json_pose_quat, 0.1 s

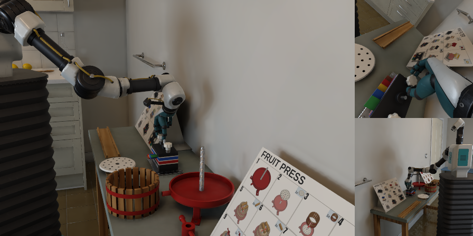R 450 -448 121, 0 0 -100, 43 90 0, 40, tips 15 19 124, 24 74 125, 6 74 125, -10 41 66, -22 39 59. Base. Camera -539 -1436 596, 71 65 -27, 68 -74 1
{"arm": {"position": [0.450, -0.448, 0.121], "rotation": [0.001, 0.223, 0.975, 0.000], "gripper": 0.040, "thumb": [0.015, 0.019, 0.124], "index": [0.024, 0.074, 0.125], "middle": [0.006, 0.074, 0.125], "ring": [-0.010, 0.041, 0.066], "little": [-0.022, 0.039, 0.059]}, "base": [0.000, 0.000, 0.000]}

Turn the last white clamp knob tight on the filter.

{"arm": {"position": [0.450, -0.447, 0.121], "rotation": [0.000, 0.226, 0.974, 0.000], "gripper": 0.036, "thumb": [0.015, 0.024, 0.124], "index": [0.024, 0.068, 0.125], "middle": [0.006, 0.069, 0.125], "little": [-0.021, 0.039, 0.059]}}
